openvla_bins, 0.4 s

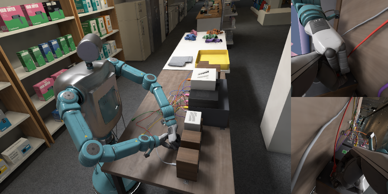R 189 281 999, 91 41 -3, 26 -53 81, 0, tips 19 40 105, 20 49 106, 7 45 63. L 209 293 991, 65 74 18, 38 -53 76, 1, tips 23 -35 107, 19 -56 108, 6 -45 63. Base. Camera 830, -12 -84 -52

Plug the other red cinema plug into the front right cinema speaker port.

128 128 128 128 128 128 0 127 125 131 127 131 131 128 128 128 128 128 128 128 128 128 0 128 128 128 128 128 128 128 128 128 128 128 128
